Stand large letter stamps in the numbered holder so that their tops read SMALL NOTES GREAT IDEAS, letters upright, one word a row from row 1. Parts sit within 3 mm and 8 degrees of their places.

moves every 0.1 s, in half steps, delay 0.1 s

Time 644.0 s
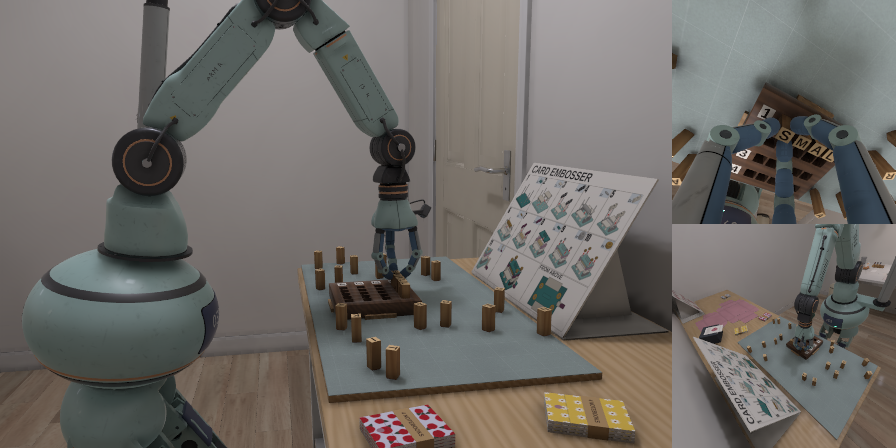C511 R529575514501600497512497401015t500486646i514508647m486509646e478443504

Rt500501500i494498498m505499498
Rt500501500i498499499m502500499
R500492500t500499500i501501500m499501500
R501484502t500497500i503502500m497502500
R504476507t500495500i503502500m497502500
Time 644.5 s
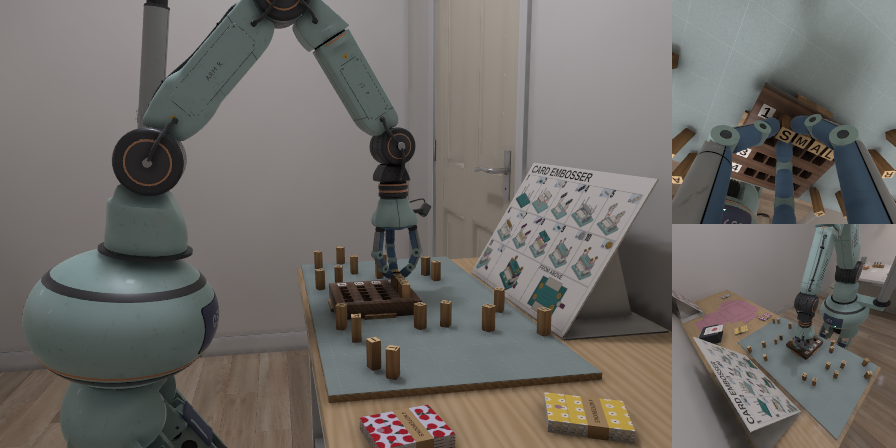C511 R529574514501600497512497401017t500486646i515509647m485509646e478443504

R514474515498498501500
R534480535501494502500t500497500m499500500
R556490559503492501500t500498500
R573498577501490502500
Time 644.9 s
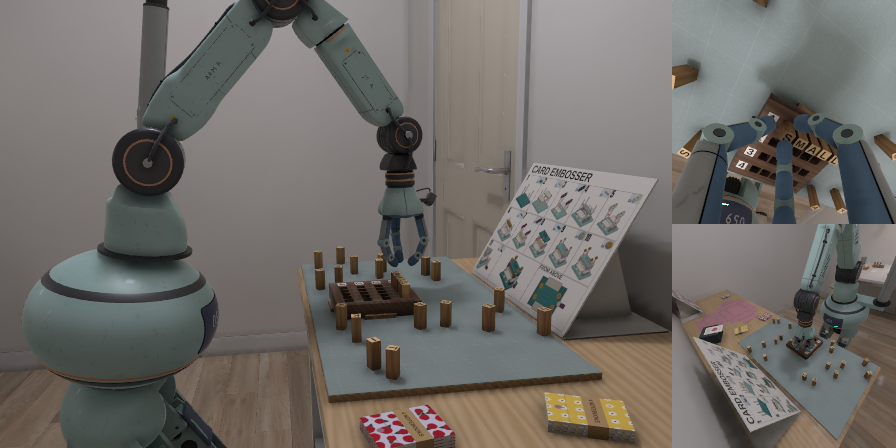C511 R535570520500600498515498401024t500481646i517511647m482511646e477442505

R581500586501488502500t500499500
R575504580503488501500
R562508567504490500500
R540510544
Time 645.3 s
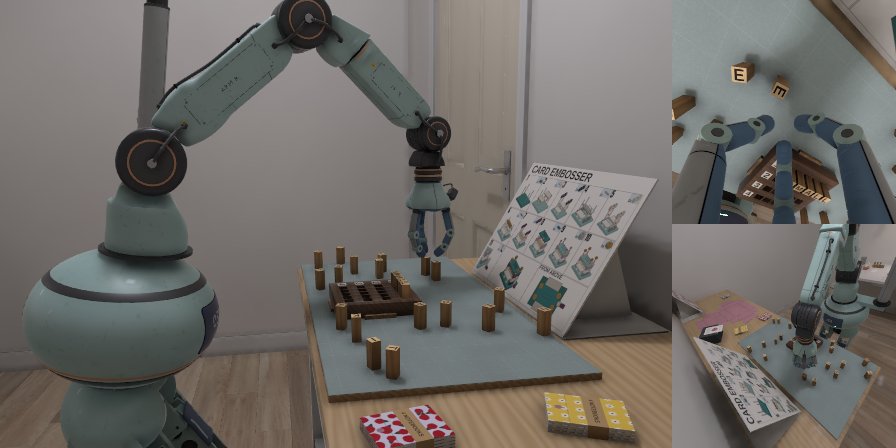C511 R551570537499600498523499403025t500480646i518511647m482510646e486453514

R521510522502498499500
R507506507
hold
R500500500
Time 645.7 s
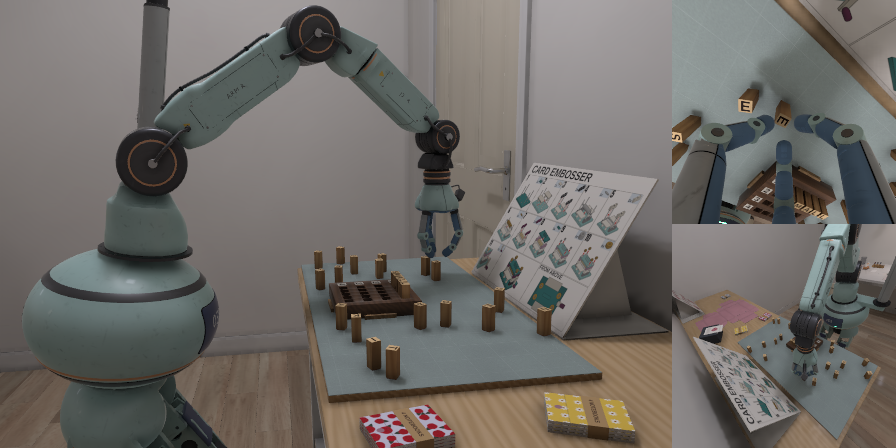C511 R556572542499600499525500403025t500480646i518511647m482510646e490459517

hold
R500502500
R500514500
R499524498
R501526497
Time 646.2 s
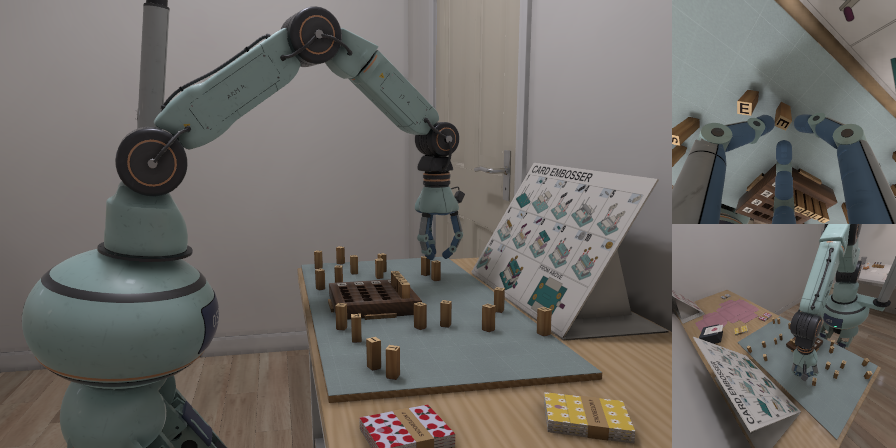C511 R556574542499600500525500403025t500480646i518511647m482510646e490459517

R502522499t500505500i495497500m504498500
R500516500502500499500
R500510500i495497500m504498500
Rt500505500i495497499m504497500
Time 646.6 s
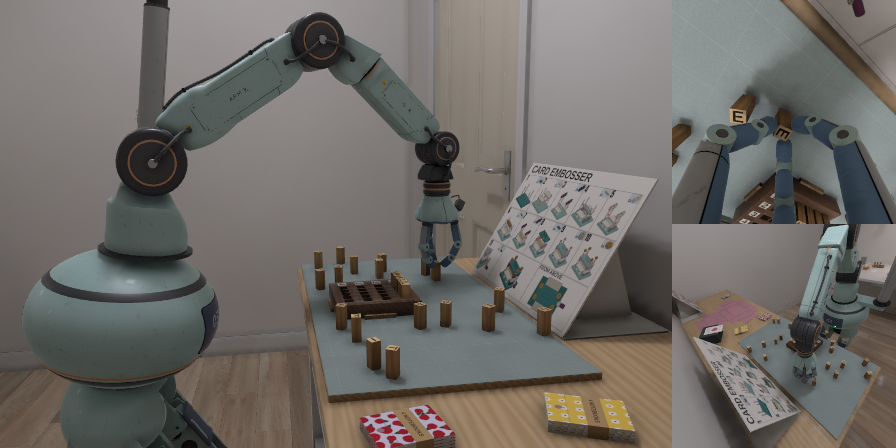C511 R556578542499600500525500403018t500484647i514509647m485509647e492462517

Rt500502499i496497498m503498499
Rt500504498i494496496m506497497
R500498500
R500486500i494497497
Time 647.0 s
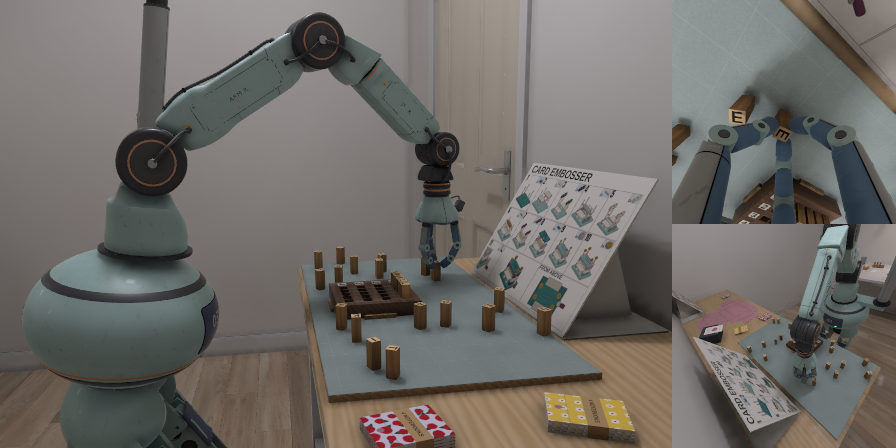C511 R556578542499600500525500403016t500485647i514507647m486508647e492462517

R497468499500498500500
R490450488500488500500
R480438472500476500500
R460444445499452503500
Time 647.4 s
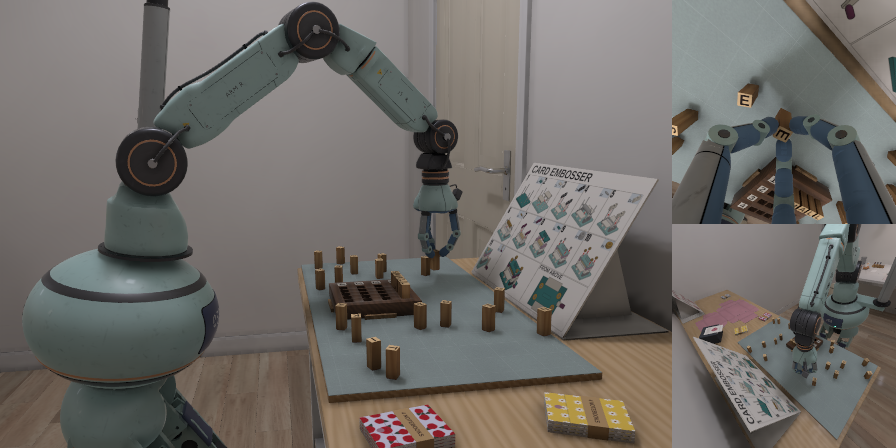C511 R554570540500600500531500405016t500485646i514508647m486508647e489457516

R442456420499426503500
R430474405500412500500
R423488397500406500500
R422496396498404501500
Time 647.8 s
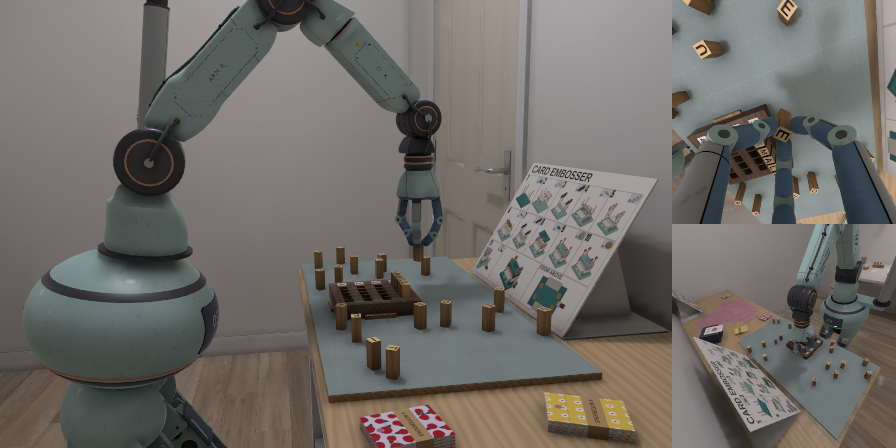C511 R541562522500600501577501437016t500485646i514508647m486508647e479444507

R426500398498406501500
R436508410498418501500
R447518427498432501500
R469530458498460501500
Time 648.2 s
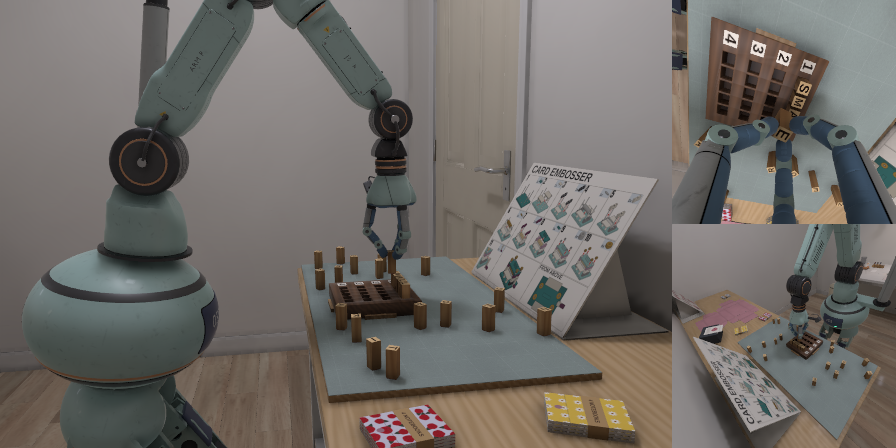C511 R525562501500600500600500497016t500485646i514508647m486508647e469435498

R487538480498482501500
R497532492498492501500
R499522498i494498497
hold
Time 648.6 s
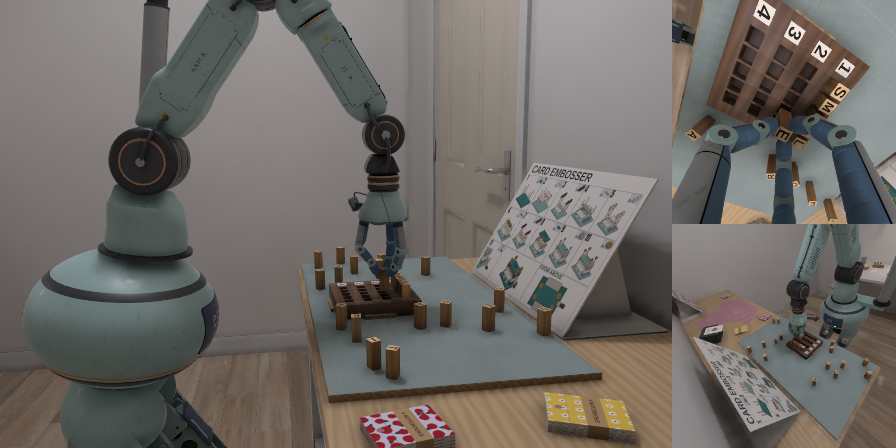C511 R522569497499600500599501512016t500485646i514508647m486508647e471436496

hold
R501500502
hold
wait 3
R499502503496502498500
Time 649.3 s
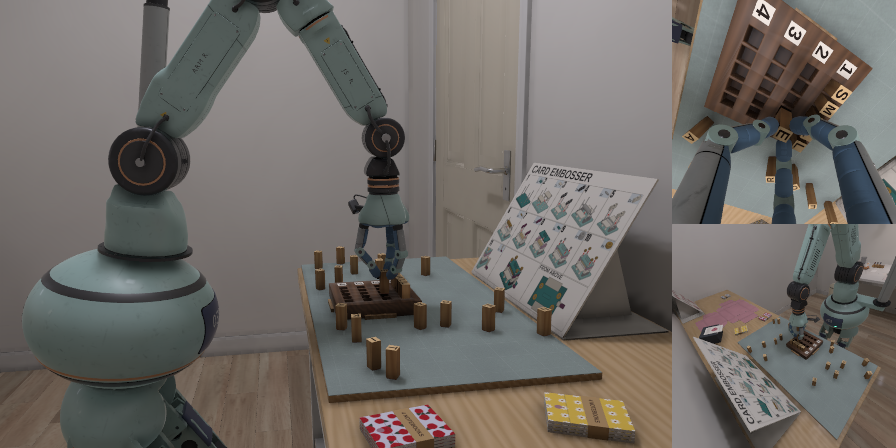C511 R522570497499600500599501511016t500485646i513508646m485508647e472437496

R499506503
R498508501497502499500
R499510498
R500510500
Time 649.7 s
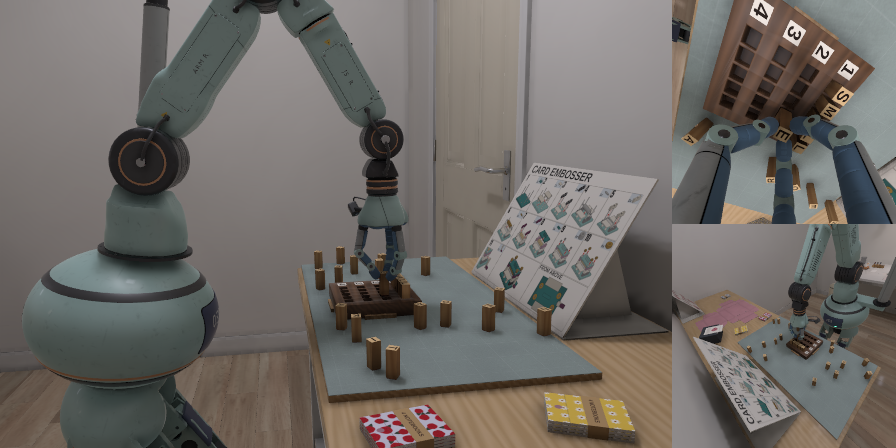C511 R522571498500600497599500510016t500485646i513508646m485508647e472437497

R500510500
R500512500
R500512500i495498498
R500510500
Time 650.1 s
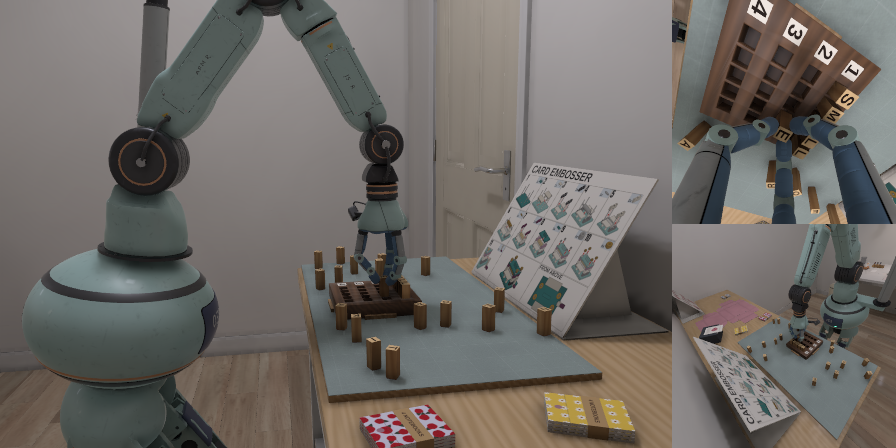C511 R522574498500600497599500510016t500485646i513508646m485508647e474438497

R500508500
hold
hold
hold
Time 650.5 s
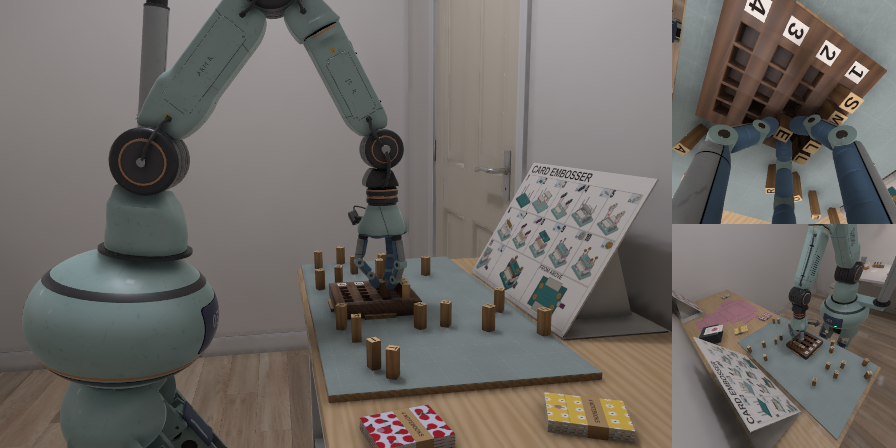C511 R522575498500600497599500510016t500485646i514508647m486508647e475439497

Rt500502499i497499499m503499498
R497498499t500501500i499500500m501500500
R497492499t500498500i502501500m498501500
R499484498t500496500i504502500m497502500
R500476493500506500500
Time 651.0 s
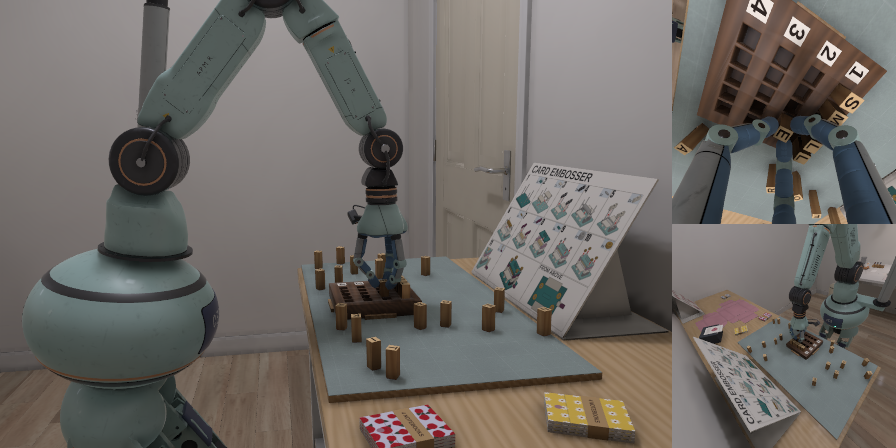C511 R522575497500600497599500510018t500484647i514509647m485509647e474439497

R500474481500516500500t500497500
R500480455500538500500m499500500
R499490427500560500500t500499500
R498496404500578500500
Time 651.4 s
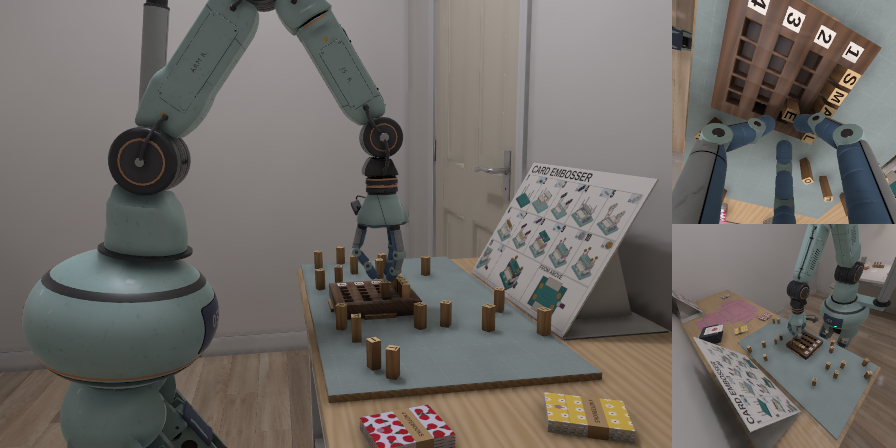C511 R522570492500600497600500495024t500480646i518510647m482510647e471436494

R494500390499590498500
R494500386499594498500
R495500384500596500500
R495502384500596500500
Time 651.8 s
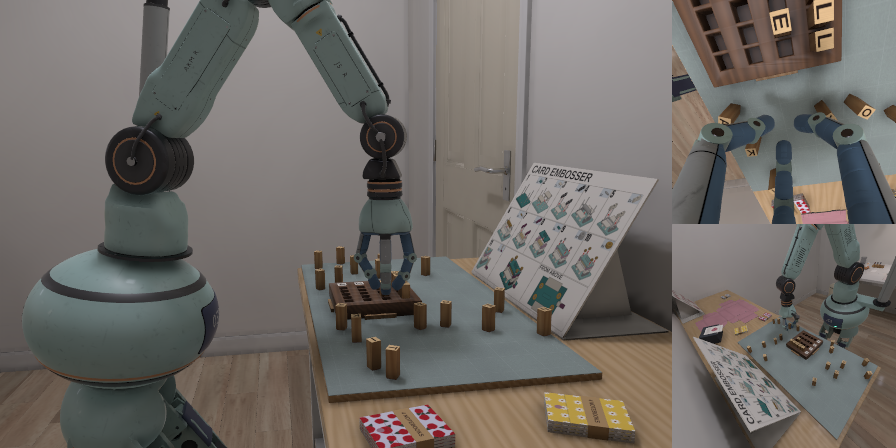C511 R520569470499600498576500435025t500480646i518510647m482510647e471437485

R496500386499596498500
R495500387499594498500
R496502389499592498500
R495506399499584498500
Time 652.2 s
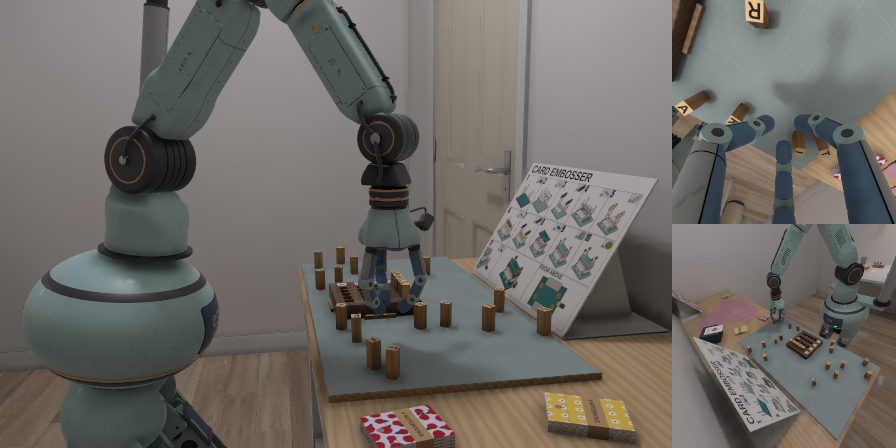C511 R519569444499600500512500401025t500480646i518510647m482510647e472440473

R497508417499568498500
R498510444500546500500
R498510475500522500500
R499506491499510498500
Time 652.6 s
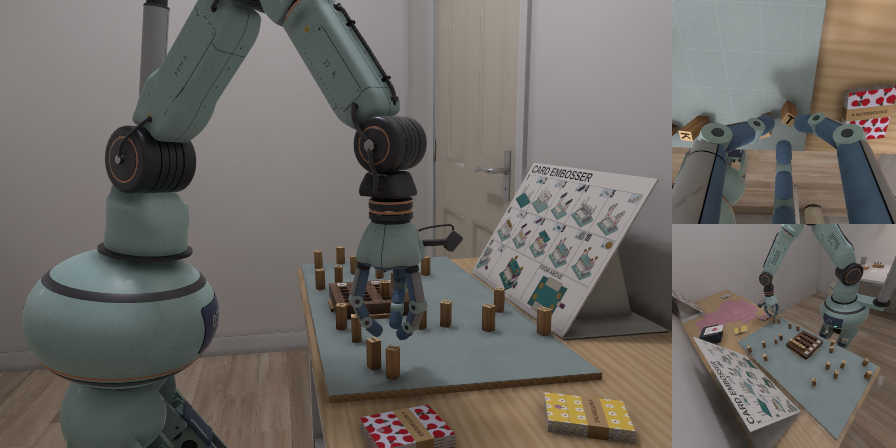C511 R518571426499600501462501408025t500480646i518510647m482510647e474444463

hold
hold
hold
R500512500498498501500
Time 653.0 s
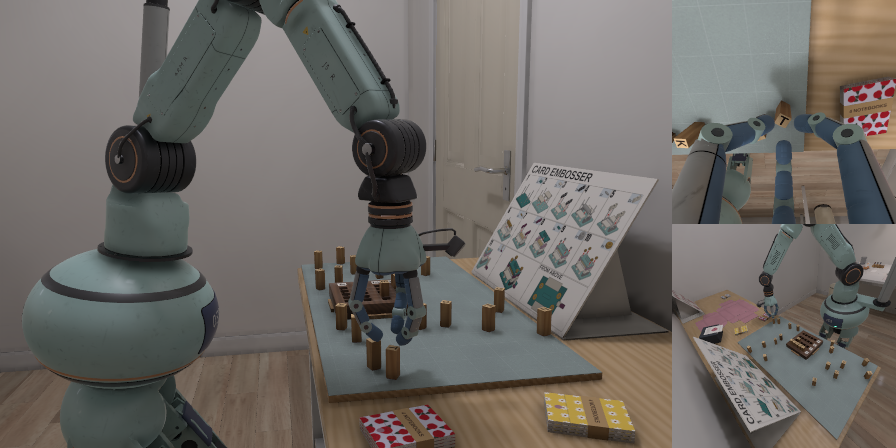C511 R518571425500600501457501410025t500480646i518510647m482510647e474444462

R500524500
R501526502
R501524502t500505500i495497500m504498500
R500516500
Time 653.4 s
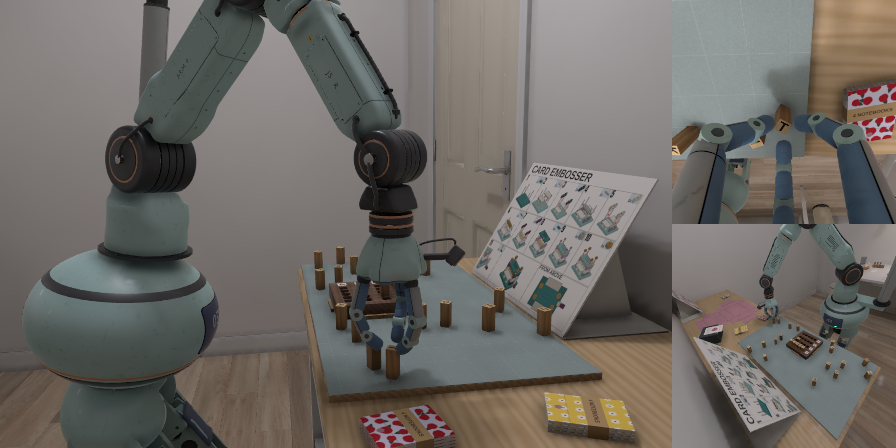C511 R518575425499600500458500409025t500480646i518510647m482510647e476446461

R500508500t500505500i495497500m504498500
Rt500505500i495497499m505498500
Rt500502499i496497498m504498498
Rt500503498i493496496m506497497
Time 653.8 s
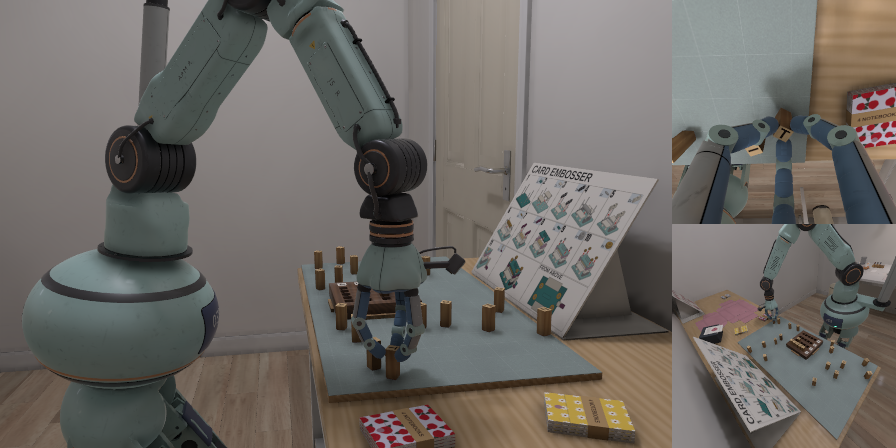C511 R518578425499600500458500409016t500485647i514508648m485509647e477448461

R500498500
R500486500i494497497
R500468500i494498497
R498450501
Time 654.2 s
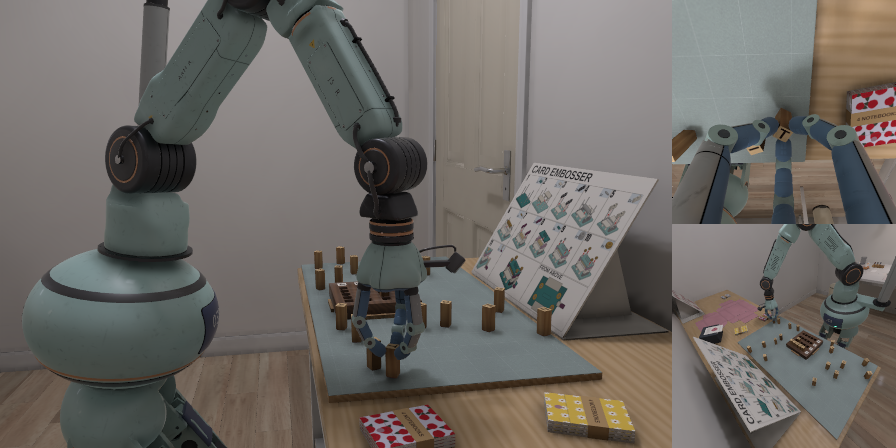C511 R518577425499600500458500409015t500485646i513507647m485508647e476447461

R499440506
R500446522501496502500
R502456544501490502500
R503474576500484500500
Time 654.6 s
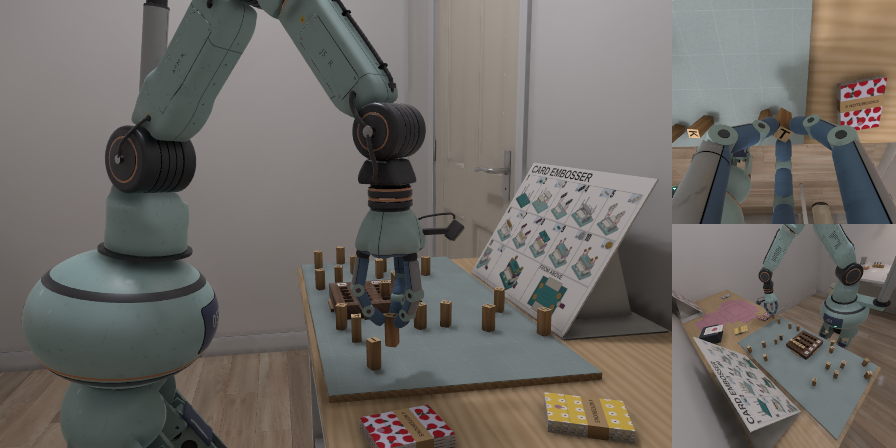C511 R518565427499600500459500409015t500485646i513507647m485508647e471441466

R504486599500480500500
R504496611500478500500
R506500617500476500500
R503500617503476501500
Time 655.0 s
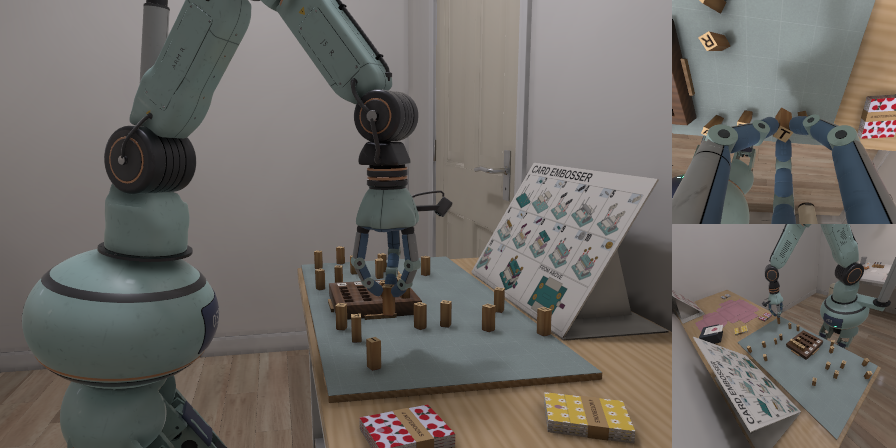C511 R519561447499600499473499404015t500485646i513508647m485508647e467435477

R505500616503478501500
R505500616503478501500
R504500618502476499500
R505500616502476499500
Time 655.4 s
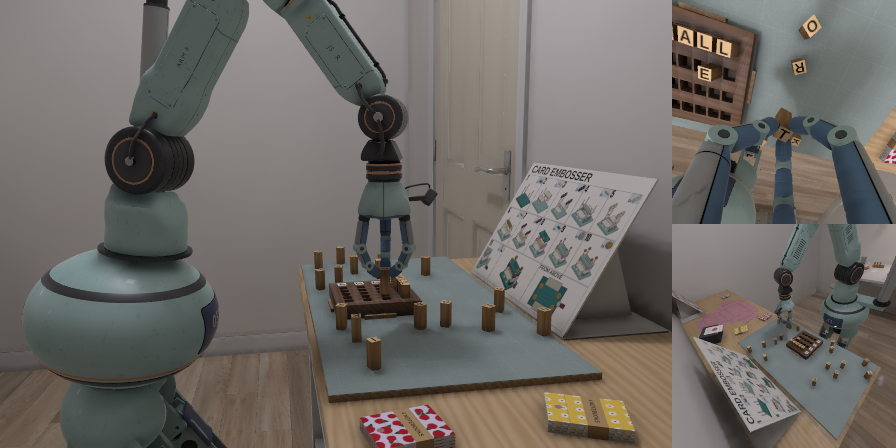C511 R520561473499600499490499400015t500485646i513508647m485508647e465433487

R504500614503476501500
R503500595503482501500
R504500573500486500500
R501506542500492500500
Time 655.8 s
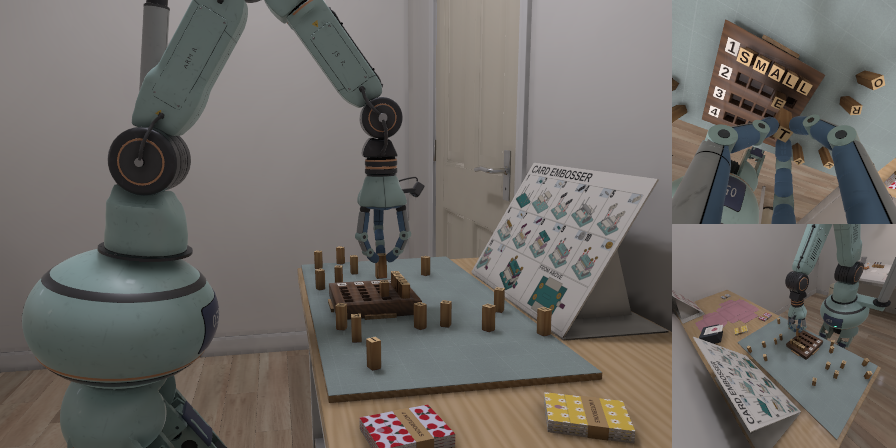C511 R521561497499600499507499400015t500485646i513508647m485508647e465433495

R500516519503496501500
R502530503
R502538499
R500532500
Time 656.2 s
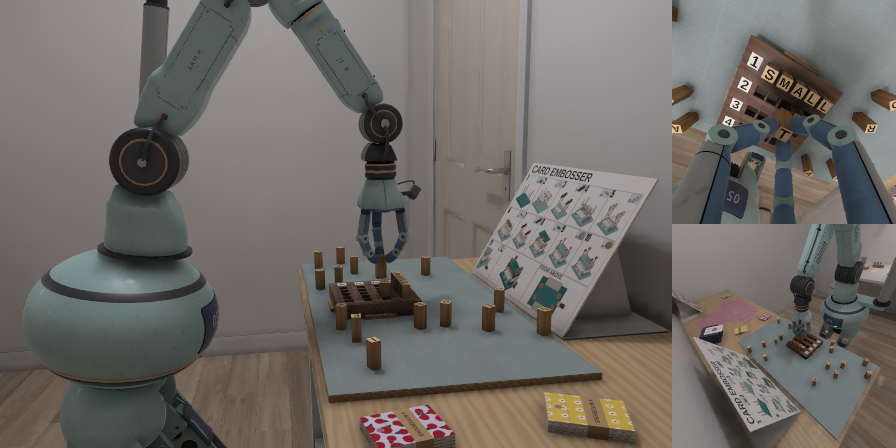C511 R521565502499600500511500401015t500485646i513508647m485508647e468434498

R498522501
R500510500
hold
hold
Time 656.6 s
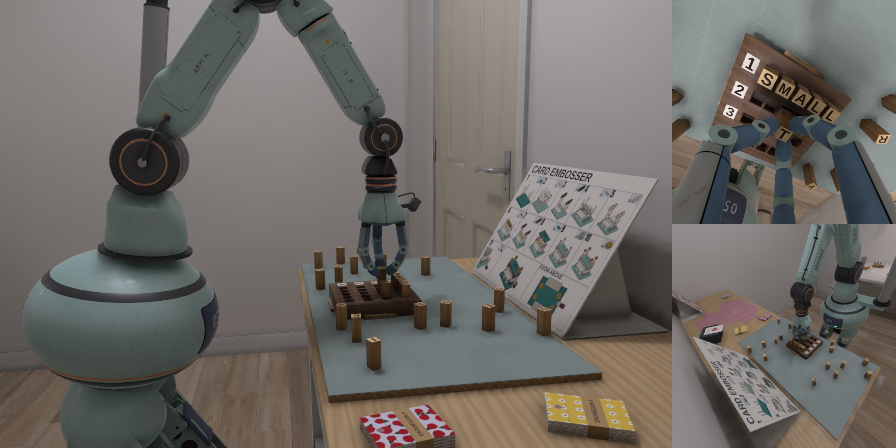C511 R521570503499600500511500401015t500485646i513508647m485508647e471437498

hold
R499502498498498501500
R501504497496496505500
R502508499
R501510502i494499498m507498497
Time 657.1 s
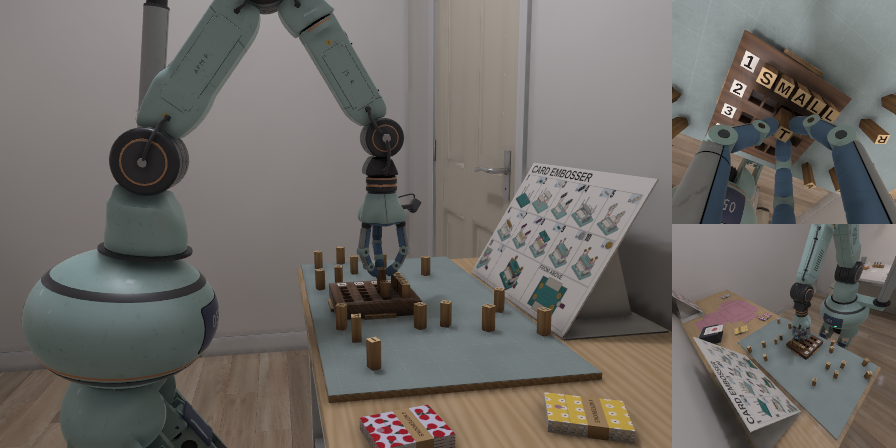C511 R521570502497600499513499401015t500485646i513508647m485508647e472437498

R500510500
R500510500
R500510500
R500512500
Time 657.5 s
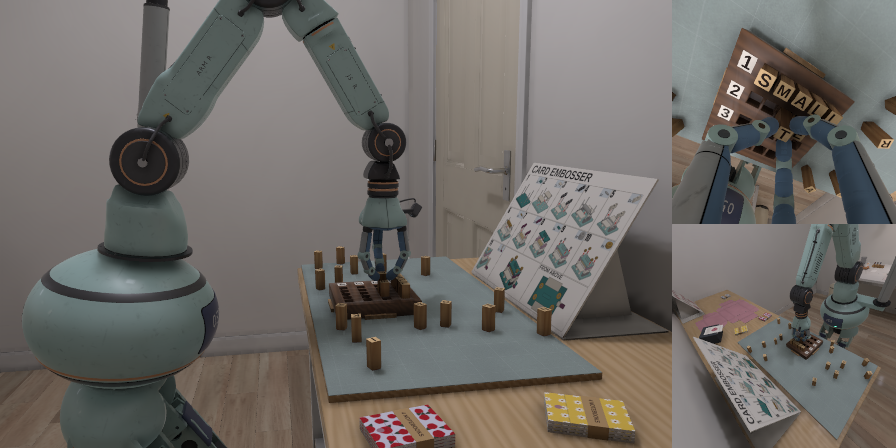C511 R522573502497600498513499401015t500485646i514508647m486508647e474439498

R500512500
R500510500
hold
hold
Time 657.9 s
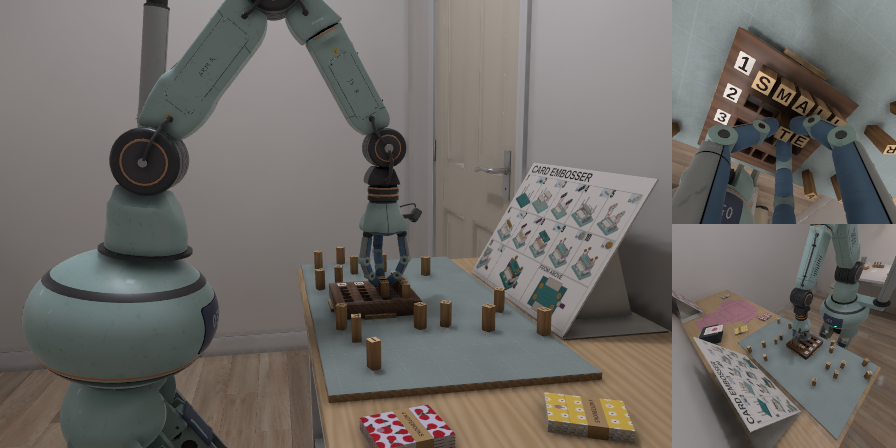C511 R522575502497600498513499401015t500485646i514508647m486508647e476440499

Rt500502499i496499498m505498497
hold
Rt500501500i497499499m504498498
Ri499500500m501499500
R497500499t500499500i501501500m499501500
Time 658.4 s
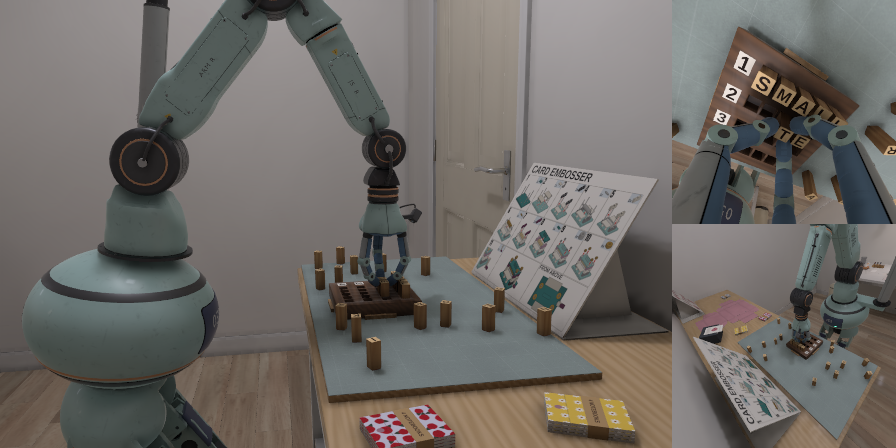C511 R522575502497600498513499401016t500485646i514508647m485508646e476440499

R497492499t500497500i503502500m498502500
R500484500t500496500i503502500m497502500
R506476494500494500500
R514474484500486500500t500498500i502501500m499501500
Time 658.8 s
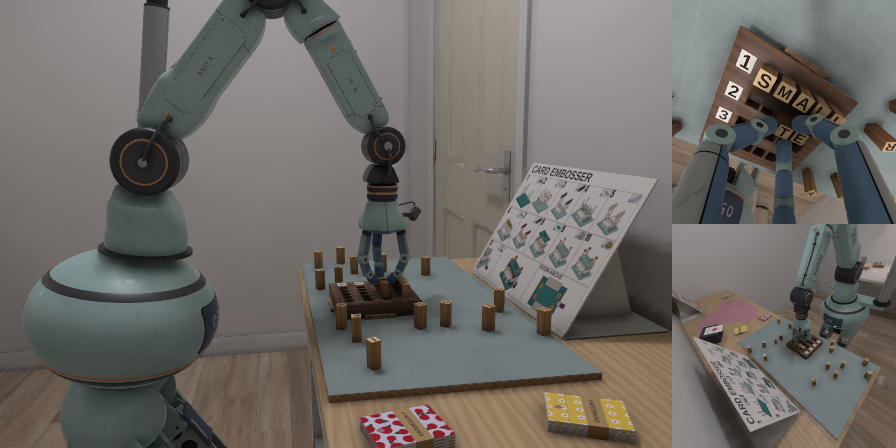C511 R521573502497600498513499401021t500482646i516510647m483510647e474439498

R534482460502464499500
R556490436502442499500t500499500
R571496417502426499500
R580500409502416499500
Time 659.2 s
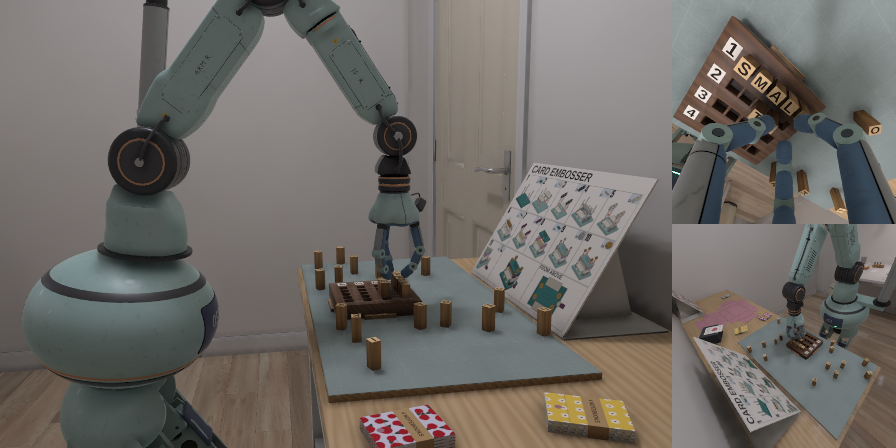C511 R529569494498600499539500408025t500480646i518511647m482511647e475439495

R576506411502418499500
R563510427502432499500
R541510453501454497500
R522510474499476498500
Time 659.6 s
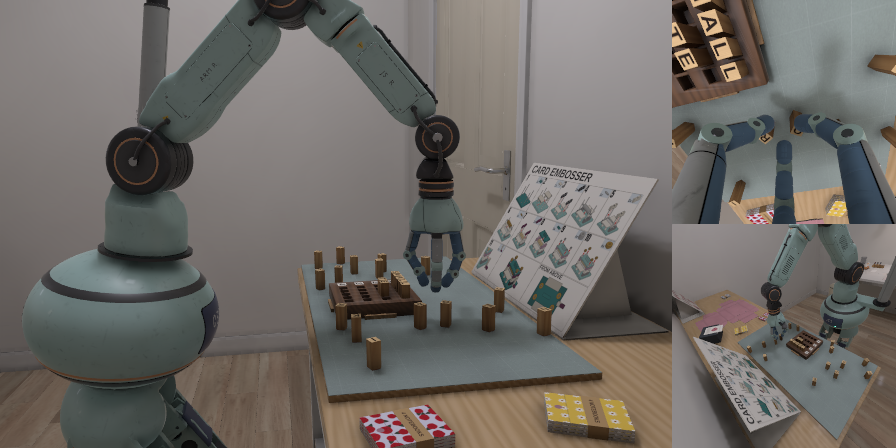C511 R544570475498600501583502444025t500480646i518511647m482511647e484447486

R506506491499490498500
hold
R500500500
hold
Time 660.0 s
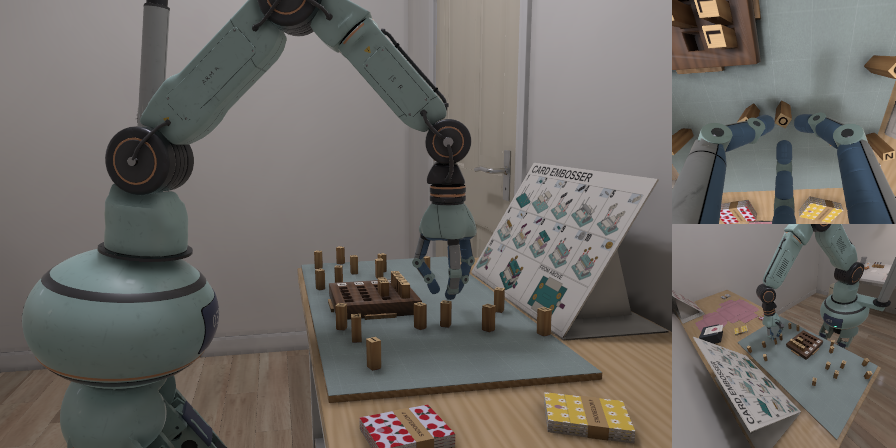C511 R547572472499600501589501454025t500480646i518511647m482511647e485449484

R500502500
R501512502500502500500
R501524502500504500500
R500526500
R500524500t500505500i495497500m504497500
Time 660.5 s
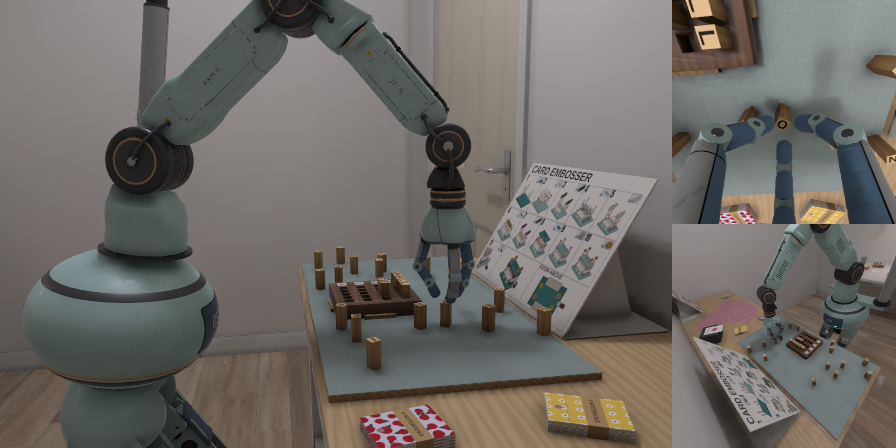C511 R547574472500600500588501453025t500480646i518511647m482511647e487450484

R500516500
R500508500t500505500i495497500m504497500
Rt500505500i495497499m505497500
Rt500502499i496497498m504498498
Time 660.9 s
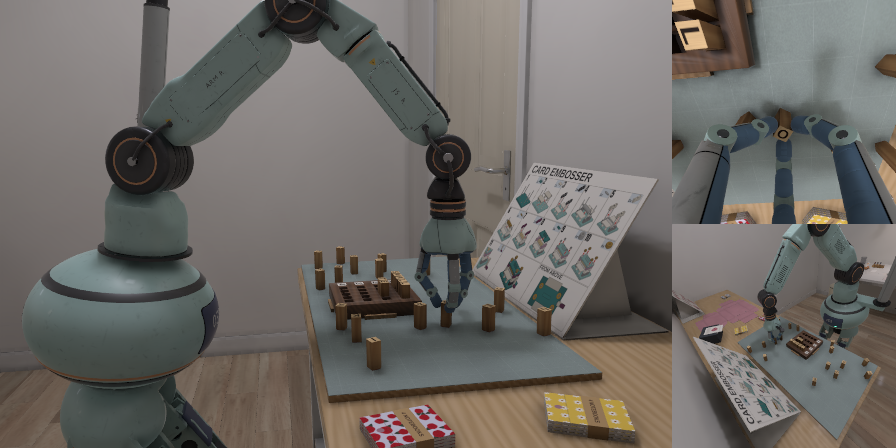C511 R547578472500600500588501452017t500484647i514509647m485508647e488452484

Rt500504498i493496496m507497496
R500500500
R500486500m506497497
R498468501i494497497
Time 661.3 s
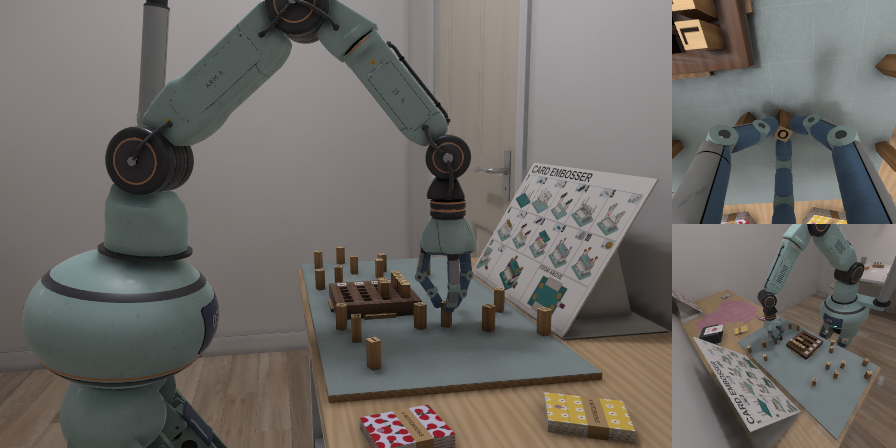C511 R547578472500600500588501452015t500485647i514508647m486508646e488452484

R497450502500502500500
R494440509498508501500
R479446527498522501500
R461458551500538500500
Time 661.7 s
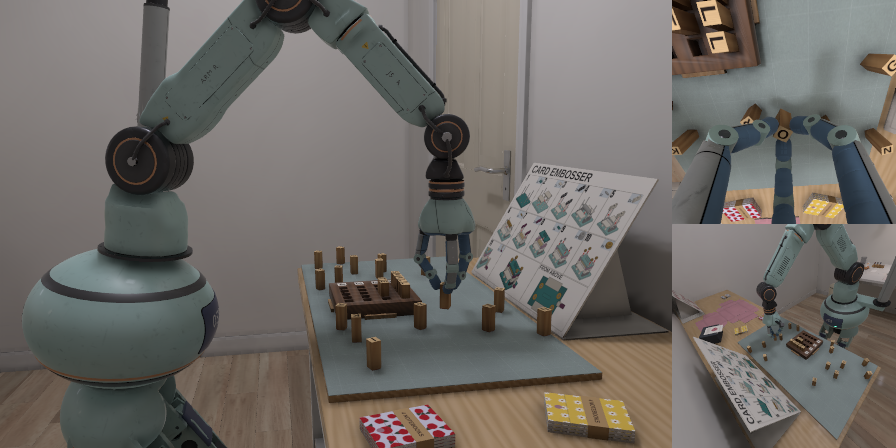C511 R546568473499600500587500450015t500485647i514508647m486508646e483447485

R445474573500556500500
R434486587501568502500
R430494594501574502500
R430500592500572500500
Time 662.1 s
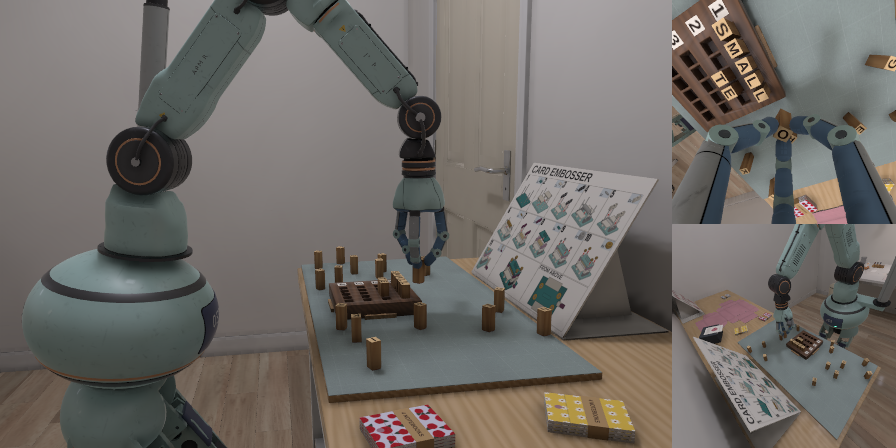C511 R535561488499600500560500420015t500485647i514508647m486508646e473438492

R437502580500564500500
R453502563503550501500
R475506535503530501500
R490516514
